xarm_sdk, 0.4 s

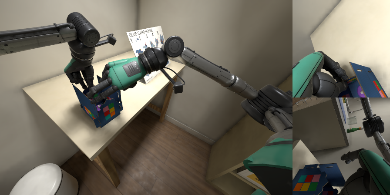R 454 -53 1004, 48 42 -77, -45 87 20, 96, tips 15 -13 123, 24 106 124, 6 106 125, -10 40 66, -21 39 60. L 579 17 949, -24 -3 -97, -82 -53 22, 0, tips 15 -40 124, 23 -51 125, 6 -53 124, -10 -43 56, -22 -42 51. Base. Camera 173 -37 1229, 66 -35 -66, -39 -92 8
right.set_servo_cartesian([454.4, -53.3, 1004.1, 165.1, 37.2, -162.0])
right.set_gripper_position(850)
right.move_thumb(15.5, -12.7, 122.7)
right.move_index(23.6, 106.2, 124.1)
right.move_middle(6.0, 106.2, 125.2)
right.move_ring(-9.8, 40.3, 66.5)
right.move_little(-21.3, 38.8, 59.6)
left.set_servo_cartesian([578.7, 17.4, 949.5, 167.4, 6.0, -58.3])
left.set_gripper_position(0)
left.move_thumb(14.5, -39.7, 124.2)
left.move_index(22.5, -51.2, 124.9)
left.move_middle(5.6, -52.6, 124.3)
left.move_ring(-10.2, -43.4, 55.6)
left.move_little(-22.2, -42.2, 50.9)
base.move(0.0, 0.0, 0.0)

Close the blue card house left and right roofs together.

right.set_servo_cartesian([490.7, -31.4, 963.9, 165.2, 37.2, -161.6])
right.move_thumb(15.1, -10.1, 123.5)
right.move_index(23.6, 103.8, 124.6)
right.move_middle(6.0, 104.3, 125.3)
right.move_ring(-9.8, 40.3, 66.4)
right.move_little(-21.1, 38.7, 59.8)
left.set_servo_cartesian([577.8, 17.1, 945.2, 167.2, 6.1, -58.4])
left.set_gripper_position(2)
left.move_thumb(17.5, -58.7, 117.2)
left.move_index(21.0, -41.9, 121.3)
left.move_middle(5.6, -46.5, 122.2)
left.move_ring(-10.5, -42.7, 55.8)
left.move_little(-21.8, -42.2, 51.0)
